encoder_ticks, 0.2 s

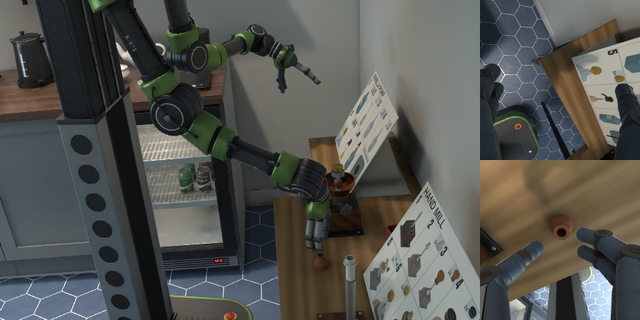R joints 4 15 52 44 -66 83, 529 -183 79, -1 0 -100, -26 -97 0, 38, tips 0 -28 145, 12 27 146, -12 27 147. L joints 64 -1 91 59 -73 79, 393 570 228, 38 18 -90, 88 -37 30, 126, tips 0 75 145, 12 -74 147, -12 -74 147. Torso joints 843. Base. Camera 669 -1432 974, -23 86 -45, 97 20 -10
2093,2216,2640,2545,1301,2989,38,0,-28,145,12,27,146,-12,27,147,2775,2034,3081,2714,1220,2949,126,0,75,145,12,-74,147,-12,-74,147,843,0,0,2048

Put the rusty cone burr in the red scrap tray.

2096,2226,2602,2555,1327,2971,38,0,-29,145,12,27,146,-12,28,146,2775,2034,3082,2714,1220,2949,126,0,75,145,12,-74,147,-12,-74,147,844,0,0,2048
